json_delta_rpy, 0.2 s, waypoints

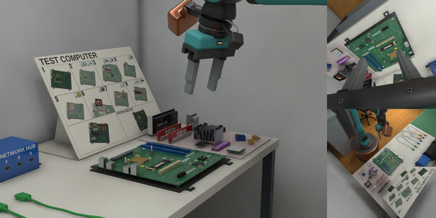R 557 204 223, 27 6 -96, -19 98 0, 56. Camera -272 720 388, 87 -45 -22, -46 -89 -1

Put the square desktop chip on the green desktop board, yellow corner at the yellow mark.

{"arm": {"position": {"x": 23.7, "y": -49.3, "z": -30.6}, "rotation": {"roll": 1.2, "pitch": -6.8, "yaw": 3.9}}}
